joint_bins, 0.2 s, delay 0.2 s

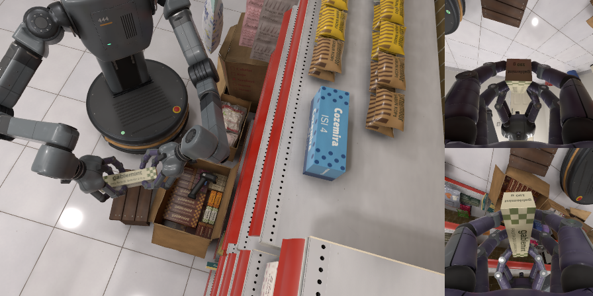R joints 52 57 -35 110 90 -98 -119, 637 -246 752, 9 37 -93, -96 29 2, 39, tips 22 -29 175, 22 29 175, -22 29 175, -22 -29 175. L joints 59 1 -28 60 -112 101 21, 669 -139 758, -18 -63 -75, 96 -29 1, 39, tips 22 28 176, 22 -30 176, -22 -30 176, -22 28 175. Torso joints 328. Camera 1028 -144 1715, -31 27 -91, 50 86 8

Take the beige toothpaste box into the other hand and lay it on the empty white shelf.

128 128 128 128 128 128 128 80 128 126 128 128 131 128 128 131 128 128 126 128 128 128 128 128 128 128 128 40 128 128 128 128 128 128 128 128 128 128 128 128 128
